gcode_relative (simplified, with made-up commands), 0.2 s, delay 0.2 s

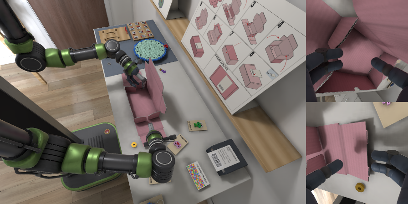R 444 -219 39, 14 34 -93, 0 -94 -34, 46, tips 0 -32 129, 12 31 130, -12 31 130. L 461 77 70, 27 -43 -86, 45 -73 51, 46, tips 0 32 129, 12 -31 131, -12 -31 131. Base. Camera 346 -415 723, 20 49 -85, 95 -32 3

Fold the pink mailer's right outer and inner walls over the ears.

T1 G91 G1 X0.0 Y2.4 Z-18.2 A0.0 B0.0 C0.0 S46.2
T2 G91 G1 X0.0 Y0.0 Z0.0 A0.0 B0.0 C0.0 S53.0
